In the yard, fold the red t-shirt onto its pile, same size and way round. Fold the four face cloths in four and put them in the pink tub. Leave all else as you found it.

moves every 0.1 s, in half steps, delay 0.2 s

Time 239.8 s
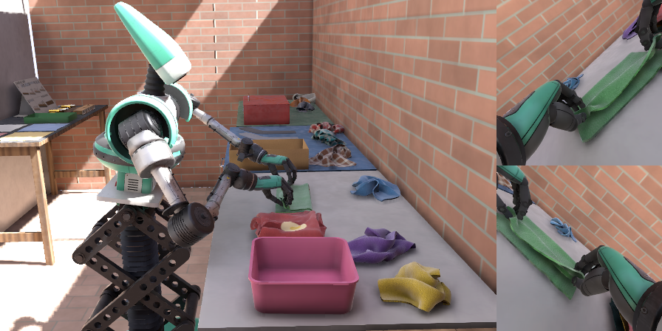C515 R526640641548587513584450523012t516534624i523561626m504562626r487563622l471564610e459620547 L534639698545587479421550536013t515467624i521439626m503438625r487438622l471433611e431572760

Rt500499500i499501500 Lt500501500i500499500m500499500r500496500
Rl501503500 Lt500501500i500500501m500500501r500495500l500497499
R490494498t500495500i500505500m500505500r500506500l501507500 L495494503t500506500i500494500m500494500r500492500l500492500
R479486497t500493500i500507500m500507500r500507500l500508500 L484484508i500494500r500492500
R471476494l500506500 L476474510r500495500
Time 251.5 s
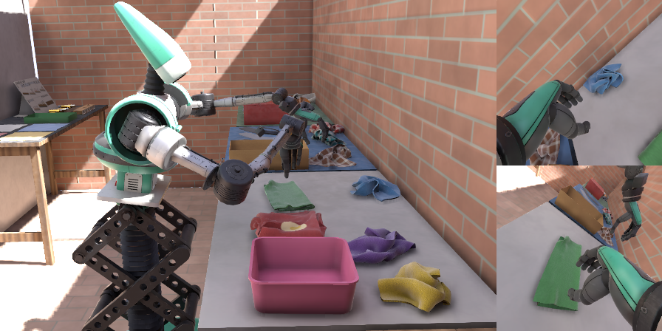C515 R529616657500599510503490599050t515514624i521579625m504579625r487580621l472582609e487595558 L562602720521598496404521517045t515483624i521423625m504423625r488423621l472421610e450572755

R512552583495480498500
R509554565496486497500
R506558535498492496500e498498541
R503558514e501498511
R503552501e501504497
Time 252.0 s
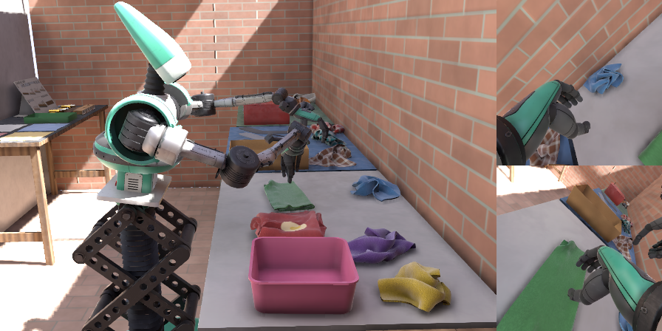C515 R532629678499600504485496599050t515514624i521579625m504579625r487580621l472582609e490592585 L563603720521598496404521517045t515483624i521423625m504423625r488423621l472421610e450572755

R502542499
R499526498
R499508498500500500500
R500500500
hold
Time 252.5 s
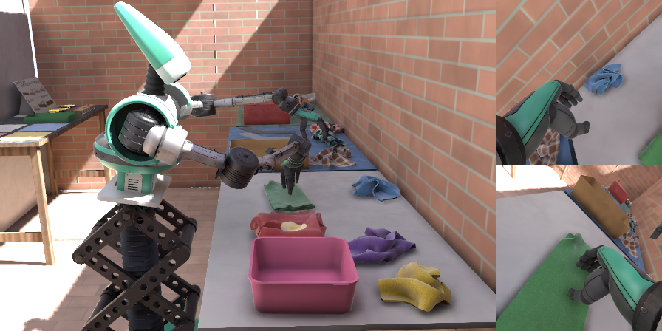C515 R533640679500600504485496599050t515514624i521579625m504579625r487580621l472582609e490593587 L563603720521598496404521517045t515483624i521423625m504423625r488423621l472421610e450572755

hold
R499504498
R499508498
R500512500
R500510500e502496499
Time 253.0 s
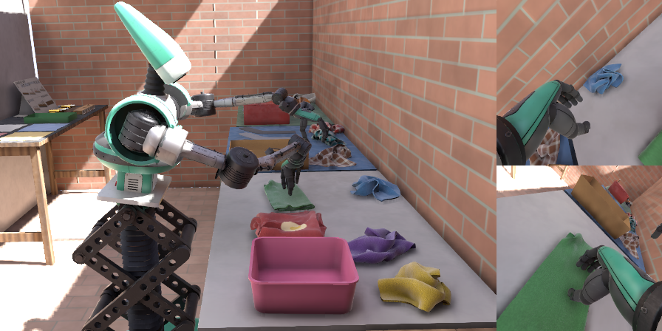C515 R533641679500600503485497599050t515514624i521579625m504579625r487580621l472582609e490593587 L563603720521598496404521517045t515483624i521423625m504423625r488423621l472421610e450572755

R500510500e504492498
R500510500e504494498
Re502498499
hold
Rt501501500
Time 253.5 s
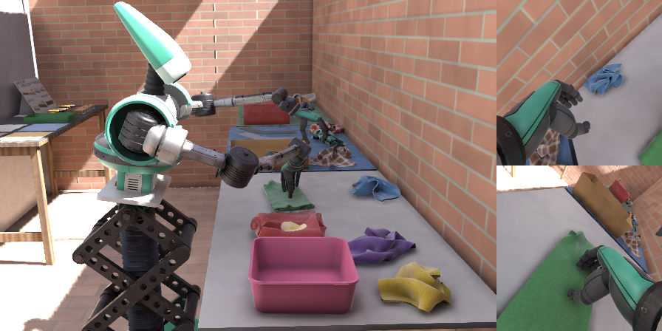C515 R533643679500600503485497599050t515514624i521579625m504579625r487580621l472582609e490593587 L562603720521598496404521517045t515483624i521423625m504423625r488423621l472421610e450572755

hold
Rt500504500i500497500m500497500r500497500l500498500
Rt500505500i500495500m500495500r500495500l500496500
Rt500505500l500495500
Rt500505500i500495500m500495500r500495500l500495500
Ri500495500m500495500r500496500l500495500
Rt500504500i500495500m500495500r500496500l500495500
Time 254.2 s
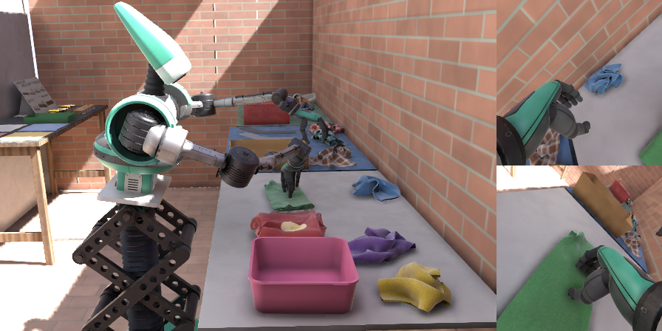C515 R533643679500600503485497599044t515516624i521575625m504575625r487576621l472578609e490592587 L562602720521598496404521517045t515483624i521423625m504423625r488423621l472421610e450572755

Rt500505500i500495500m500495500r500496500l500495500
Ri500495500m500495500r500496500l500495500
Rt500505500i500494500m500495500r500496500l500495500
Rt500505500i500494500m500495500r500496500l500495500
Rt500506500i500494500m500495500r500496500l500495500
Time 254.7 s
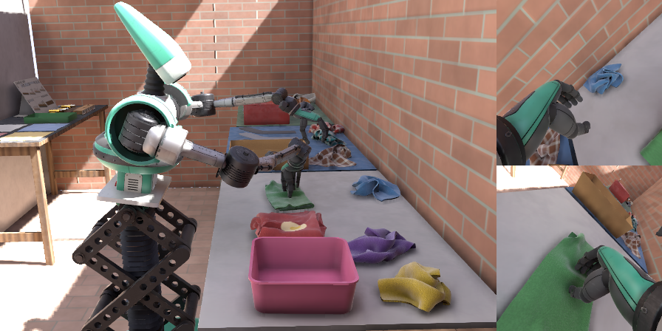C515 R533643679500600503485497599033t515520625i521568626m504568625r487569621l472570609e490592587 L562602720521598496404521517045t515483624i521423625m504423625r488423621l472421610e450572755

Rt500506500i500494500m500495500r500496500l500494500
Rt500506500i500493500m500495500r500496500l500494500
Rt500507500i500493500m500495500r500496500l501494500
Rt501507500i500493500m500494500r500496500l501494500
Rt501508499i500492499m500494499r500496500l500494500
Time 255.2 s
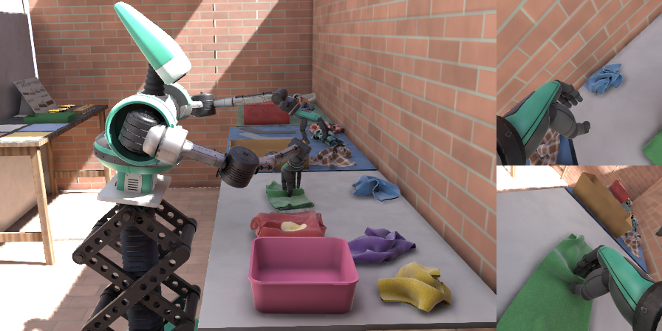C515 R533643679500600503485497599020t514526625i521560626m504561626r487563621l472562609e490592587 L562602720521598496404521517045t515483624i521423625m504423625r488423621l472421610e450572755

Rt500509499i500491498m500494499r500496500l500494500
R499504498t500504499i500491498m500494500r500496500l500494500
Rm500494500r500496500l500495500
Ri499498499m500494499r500496500
Rt501507499i499497499m500498499r500494500
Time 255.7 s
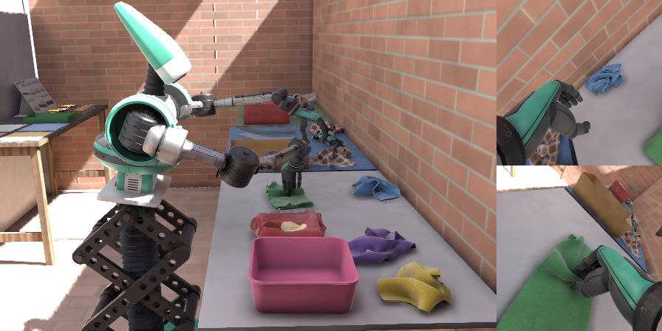C515 R533643679500600504485496599009t515530625i522553626m504554626r487557621l472552610e490592587 L562602720521598496404521517045t515483624i521423625m504423625r488423621l472421610e450572755

Rt502521494i498490496m501495497r500492500
Rt504534487i498482493m501491495
Rt506542480i498477489m501488494
Rm501489494
Rm501489494
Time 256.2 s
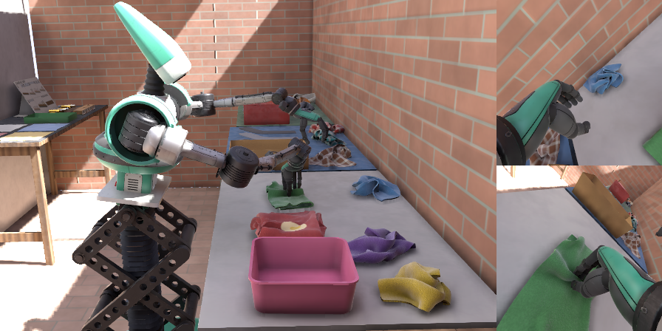C515 R533643679500600504485496599005t514532625i521551626m504551626r487548622l472549610e490593587 L562602720521598496404521517045t515483624i521423625m504423625r488423621l472421610e450572755

Rt506540480i498477488m501488494
hold
hold
hold
R499490498
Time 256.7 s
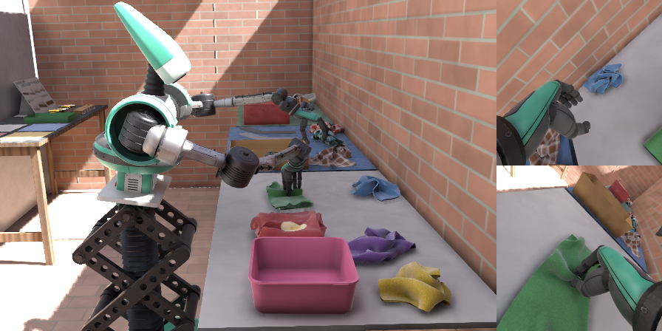C515 R533643679500600504485496599002t515533625i521550626m508551626r487547621l472549610e490593587 L562602720521598496404521517045t515483624i521423625m504423625r488423621l472421610e450572755

R499476498i497477489
R500462500
R500452500
R500446500t505541480
R499444498
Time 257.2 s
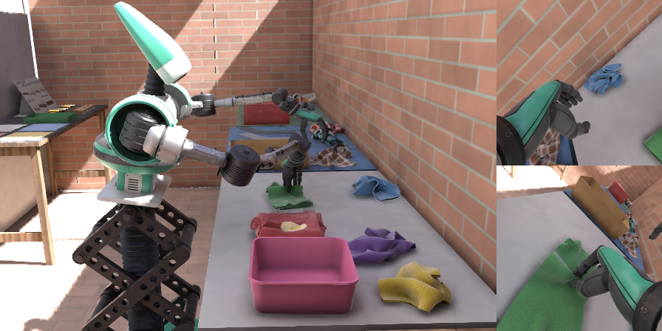C515 R533638679500600503485496599002t516533625i522550625m508551626r487547621l472549610e491591586 L563603720521598496404521517045t515483624i521423625m504423625r488423621l472421610e450572755

R500444500
R500442500
R498442501
R499440498e510468497
R499442498
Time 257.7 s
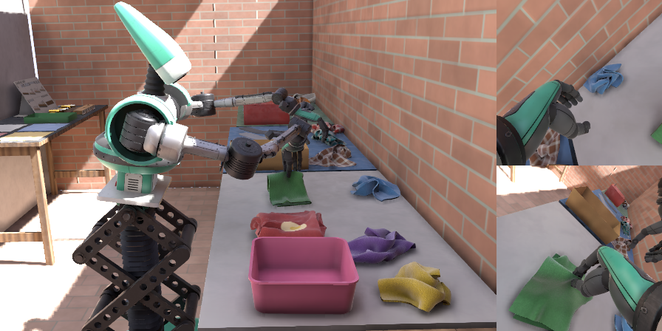C515 R533623679500600504485496599002t516533625i522550625m508551626r487547621l472549610e493586585 L563603720521598496404521517045t515483624i521423625m504423625r488423621l472421610e450572755

R500444500
R500446500
R500450496498502501500
R498452487500506500500
R498454479500510500500
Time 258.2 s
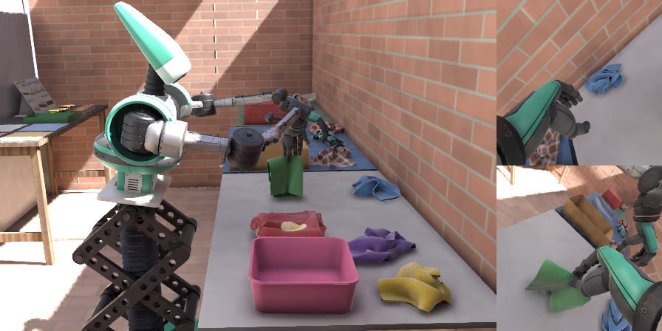C515 R533609678500600503485497599002t516533625i522550625m508551626r487547621l472549610e495579585 L563603720521598496404521517045t515483624i521423625m504423625r488423621l472421610e450572755

R499454467500516500500
R499456461501520502500
R500462458501522502500e501484448
R499468461500520500500t505541480
R498476468500516500500
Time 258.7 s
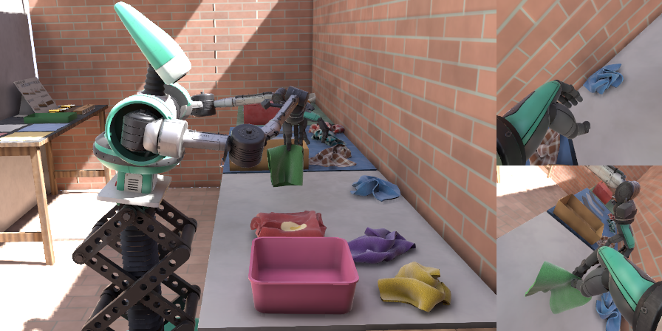C515 R533597671500600504498496600002t515533625i522550625m508551626r487547621l472549610e496575578 L563603720521598496404521517045t515483624i521423625m504423625r488423621l472421610e450572755

R498484477498512501500
R500490487
hold
R500500500500500500500
hold
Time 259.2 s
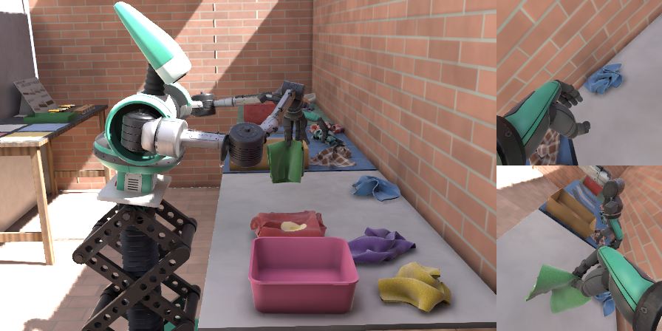C515 R532592665500600503509497600002t514533625i522550625m508551626r487547621l472549610e496572569 L562603720521598496404521517045t515483624i521423625m504423625r488423621l472421610e450572755

hold
hold
hold
hold
hold
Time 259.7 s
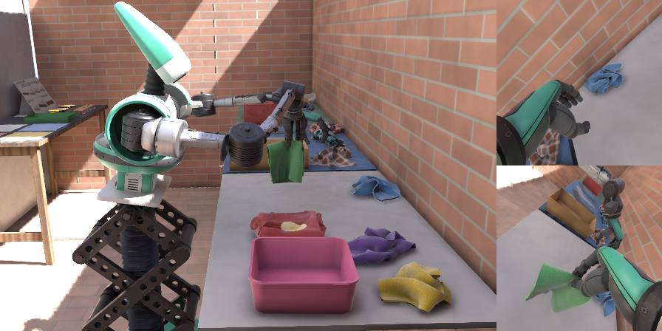C515 R532593665500600503509497600002t514533625i522550625m508551626r487547621l472549610e496572569 L562602720521598496404521517045t515483624i521423625m504423625r488423621l472421610e450572755

hold
R498496479500506500500
R496492455500512500500
R495490431500518500500
R492488419500520500500
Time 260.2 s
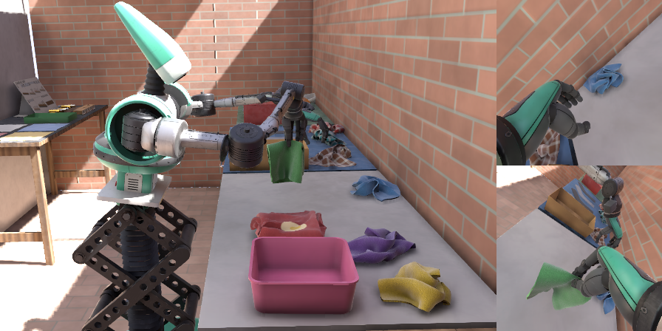C515 R532592662500600503512497599002t514533625i522549625m508551626r487547621l472549610e496572568 L563603720521598496404521517045t515483624i521423625m504423625r488423621l472421610e450572755

R490488411500524500500
R488488408498524501500
R488488406499524503500e464494417
R486488407499524503500
R484490408498524501500
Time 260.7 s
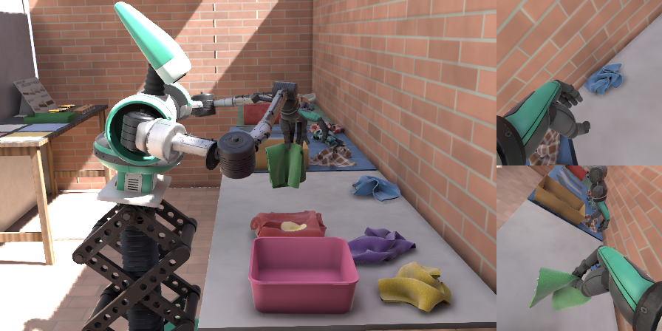C515 R530589640501600503531497595002t513533625i522549625m508552626r487547622l472549610e490574548 L563603720521598496404521517045t515483624i521423625m504423625r488423621l472421610e450572755

R482492409498524501500
R481492407496526502500
R481492407497526504500
R480494409497524504500
R480496409498524501500e429484441
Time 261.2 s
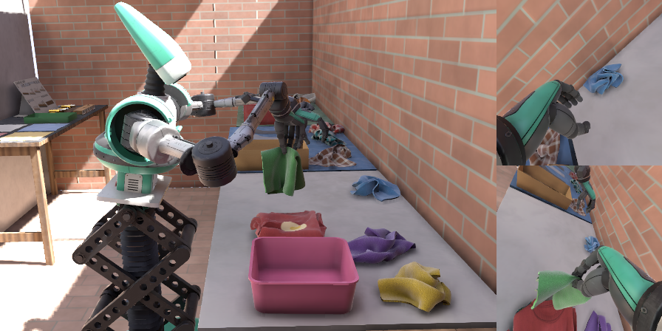C515 R526587616501600502552498586002t512533625i521549625m509552626r487547622l472549610e477573528 L562602720521598496404521517045t515483624i521423625m504423625r488423621l472421610e450572755

R479496410498524501500e424480444
R477496411497524504500e422480449
R477498411497524504500
R477498411496524502500
R471500409497524504500
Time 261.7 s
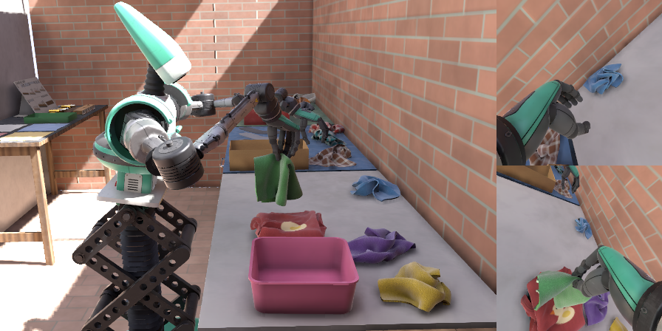C515 R520586593500600501569499572002t511533625i521549625m509552626r487548622l472549610e458569513 L562603720521598496404521517045t515483624i521423625m504423625r488423621l472421610e450572755

R466500407497524504500
R463500407497524504500m496486493
R461500406497524504500
R457502407497524504500
R455502408497526504500i497479489e391466509
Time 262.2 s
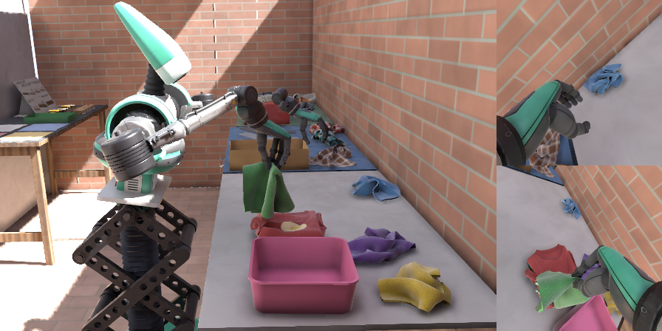C515 R512586569498600499583502555002t510533625i521548625m509552626r487548622l472549610e433561505 L562602720521598496404521517045t515483624i521423625m504423625r488423621l472421610e450572755

R456502410498526505500
R456502410498524505500t510541480
R457504412498524505500
R459504415498524505500
R461504419498524505500
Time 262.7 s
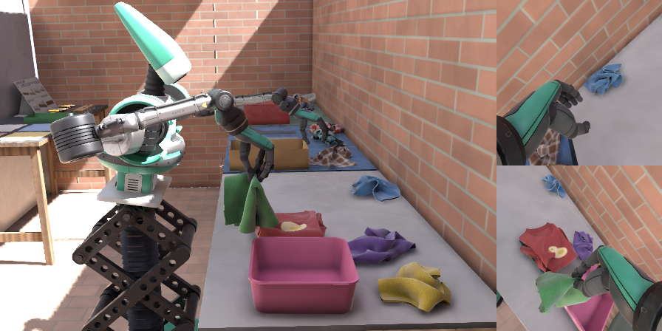C515 R500587545495600498593505535002t509533624i521547625m509552626r487549622l472549610e405553507 L562602720521598496404521517045t515483624i521423625m504423625r488423621l472421610e450572755

R463504424498524505500
R468506429498524505500
R471512432499524507500e472496516
R475534434497524508500e477496513
R478558437498526510500
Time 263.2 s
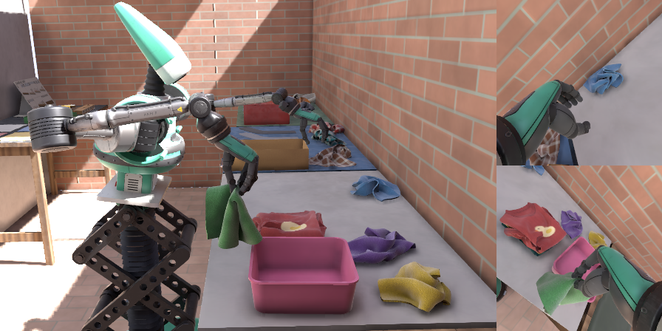C515 R491589525491600499599509514001t508533624i521547625m509552626r487549622l472549610e389549514 L562602720521598496404521517045t515483624i521423625m504423625r488423621l472421610e450572755

R481578447498524510500
R491584460500518509500
R520576477499510507500
R551562491499504507500
R577550498499500507500
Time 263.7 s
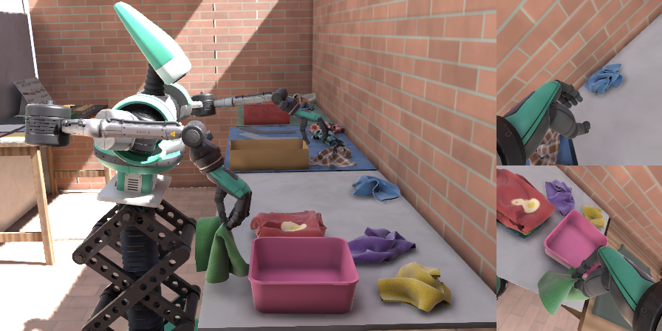C515 R486606511482598502598518495001t507533624i521546624m509552626r487549622l472549610e387547516 L562602720521598496404521517045t515483624i521423625m504423625r488423621l472421610e450572755

R590542498
R585532496500500504500 L500500500
R572524498
R557514499499500503500
R542510500
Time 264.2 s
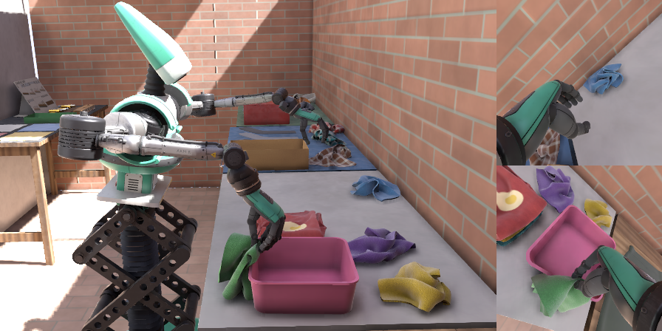C515 R505618510477597502597523495001t507533624i521546624m509552626r487549622l472549610e408552507 L563603720521598496404521517045t515483624i521423625m504423625r488423621l472421610e450572755

R524504499
hold
hold
hold
hold
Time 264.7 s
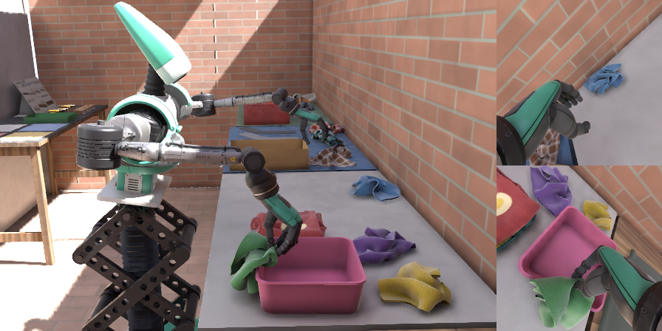C515 R513620509476597502597524495001t507533624i521546624m509552626r487549622l472549610e418556505 L562603720521598496404521517045t515483624i521423625m504423625r488423621l472421610e450572755

hold
hold
hold
hold
hold
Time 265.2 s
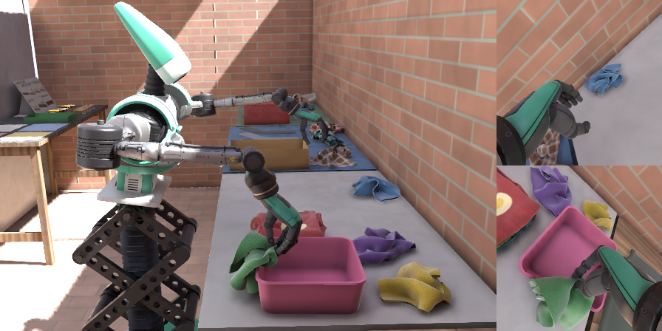C515 R513620509476597501597524495001t507533624i521546624m509552626r487549622l472549610e418556505 L562603720521598496404521517045t515483624i521423625m504423625r488423621l472421610e450572755

hold
hold
hold
hold
hold
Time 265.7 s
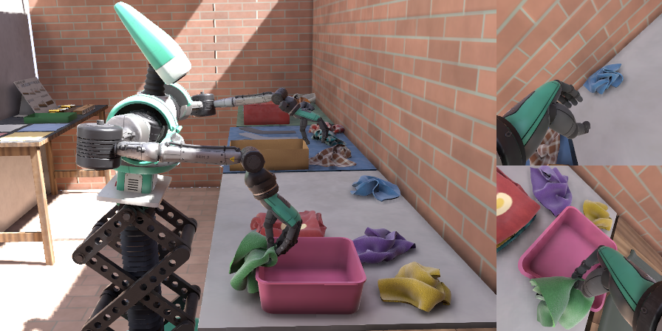C515 R513620509476597501597524495001t507533624i521546624m509552626r487549622l472549610e417556505 L562603720521598496404521517045t515483624i521423625m504423625r488423621l472421610e450572755

hold
R509496500
R518494500
R526494498
R530494499
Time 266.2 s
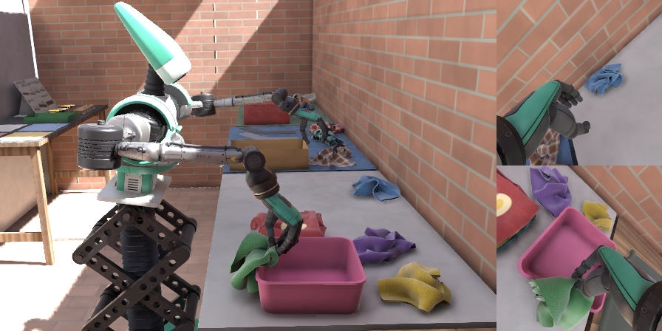C515 R514619510476597501597524495001t507533624i521546624m509552626r487549622l472549610e418557505 L562602720521598496404521517045t515483624i521423625m504423625r488423621l472421610e450572755

R534496497
R535496499
R535500499
R535504499
R535510499
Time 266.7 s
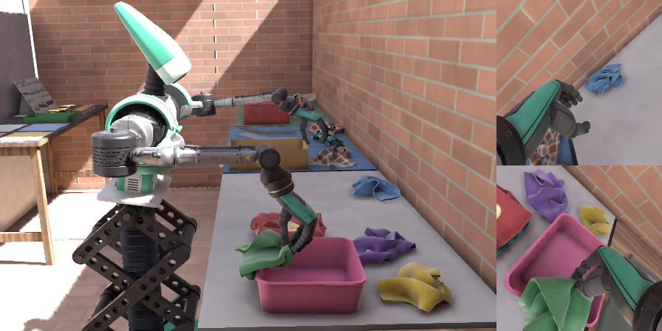C515 R522618509476597502597524495001t507533624i521546624m509552626r487549622l472549610e426561504 L562602720521598496404521517045t515483624i521423625m504423625r488423621l472421610e450572755

R535514499
R532518498
R528520498
R526524498499500498500
R524526499
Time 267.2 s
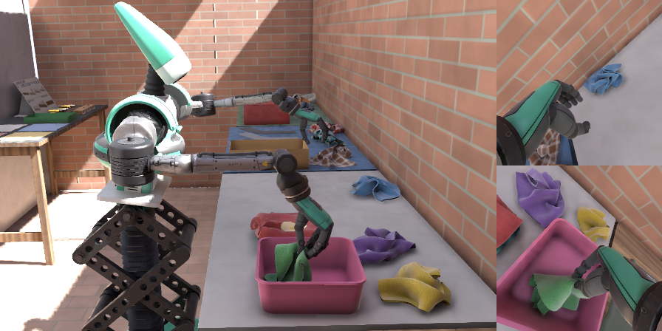C515 R531622509476597502597524495001t508533624i521546624m509552626r487549622l472549610e435565505 L562603720521598496404521517045t515483624i521423625m504423625r488423621l472421610e450572755

R524528499498500496500
R521528498500500496500
R518530500499500494500
R515530499499500494500
R513528500500500496500
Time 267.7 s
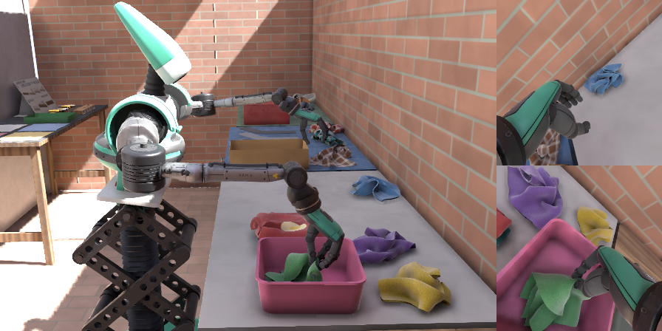C515 R537629508478598501597522495001t508533624i521546624m509552626r487549622l472549610e440569506 L562603720521598496404521517045t515483624i521423625m504423625r488423621l472421610e450572755

R511526499500500496500
R506522499
R504516500500502496500
hold
R500502500
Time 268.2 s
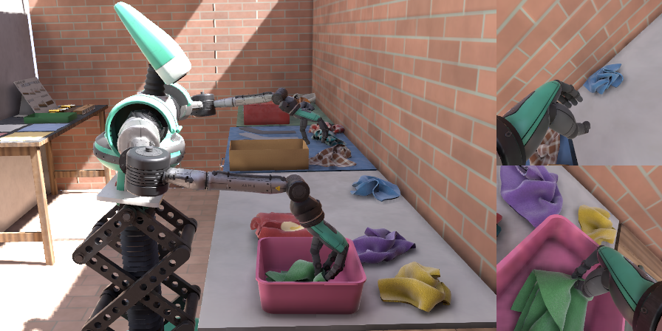C515 R540636508482598501598518495001t508533624i521546624m509552626r487549622l472549610e442572507 L562603720521598496404521517045t515483624i521423625m504423625r488423621l472421610e450572755

hold
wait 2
R500502500499500498500t511537483i498484492m496487494r501500500l500502500
R500506500499500494500t509521493i500501500m496497497r500508500l499507500
R500506500499500489500t508501499i500514501m496511499r500513500l499517500
R502504499499500485500t508493501i500518502m498513499r500514500l500518500
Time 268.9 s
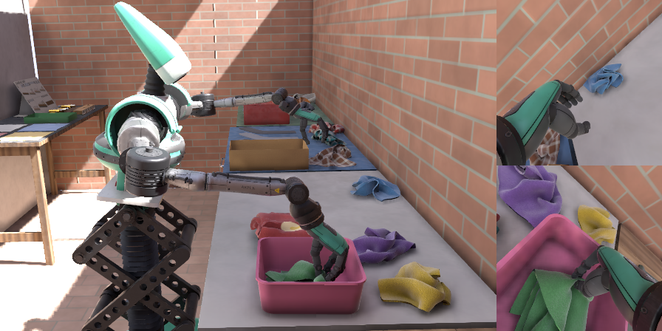C515 R541637508483599501598517494001t507533624i521546624m508552627r487549622l472549609e442572507 L562603720521598496404521517045t515483624i521423625m504423625r488423621l472421610e450572755

R503504501499500485500t508490501i499518500m499513498r501508499
R502502499500500487500t505490500i499514498m499508499r501507499
R500500500500500491500t501496500i500504499m500502500l501502500
Rt499500500i500499500
R500498500
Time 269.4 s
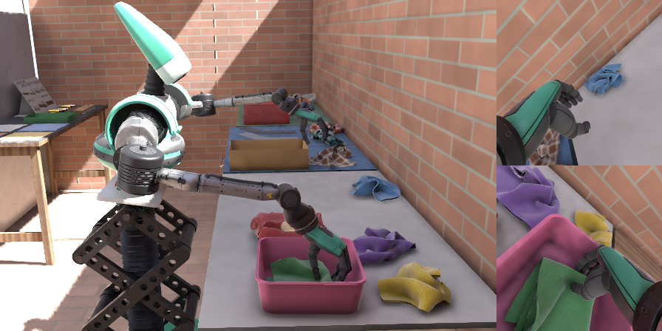C515 R542638508495600500600505494027t516526624i521568625m504568625r488564622l472569609e438570506 L562602720521598496404521517045t515483624i521423625m504423625r488423621l472421610e450572755

hold
hold
hold
R503496501500500491500
R505492502499500480500
R507486501498500477500
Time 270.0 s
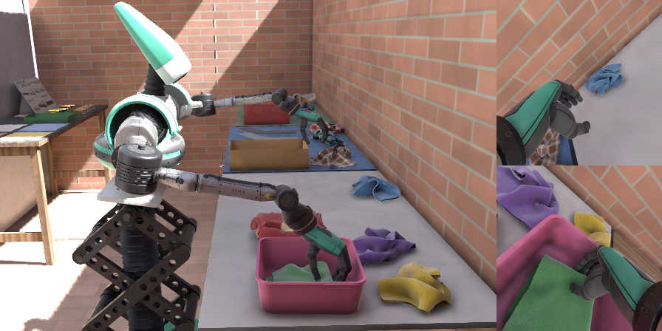C515 R542638508496600500600504494027t515526624i521568625m504568625r488568621l473570610e437570506 L562603720521598496404521517045t515483624i521423625m504423625r488423621l472421610e450572755

R508480498498500477500
R509474500498500479500
R509466500500500482500
R509462500501500488500
R506460499
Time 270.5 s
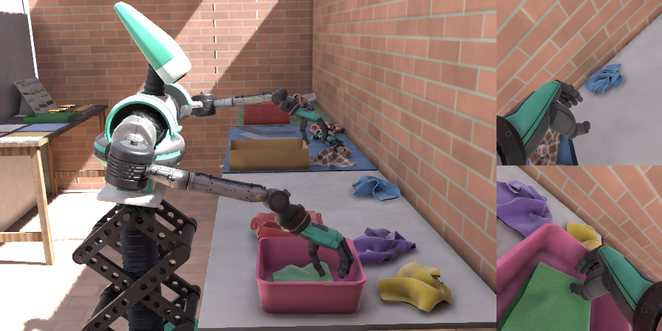C515 R545634508515599499599485494026t515526624i521568625m504568625r488568621l473570610e432567505 L562602720521598496404521517045t515483624i521423625m504423625r488423621l472421610e450572755

R503460501
R500460500
R496460500
R492462497500500504500
R492460497499500507500
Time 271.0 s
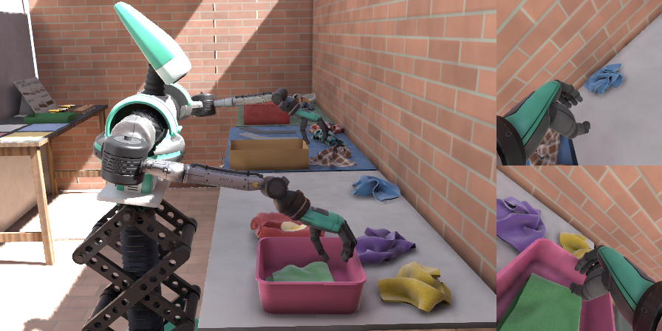C515 R546624508520598499598480494026t515526624i521568625m504568625r488568621l473570610e430564504 L562603720521598496404521517045t515483624i521423625m504423625r488423621l472421610e450572755

R490460498500500509500
R488464499501500511500
R488470497501500511500
R489476496500500509500
R490482498502500508500
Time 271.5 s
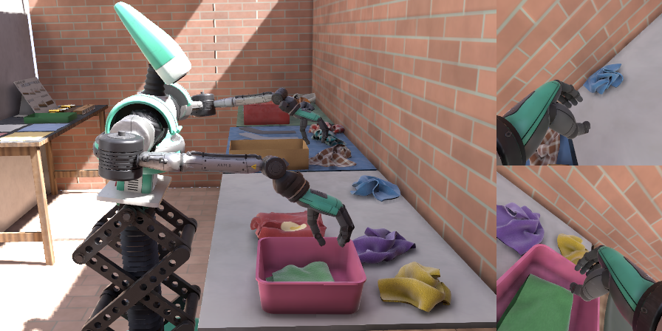C515 R544614508514599499599486494026t515526624i521568625m504568625r488568621l473570610e429562504 L562603720521598496404521517045t515483624i521423625m504423625r488423621l472421610e450572755

R495490498
hold
hold
hold
B500496500
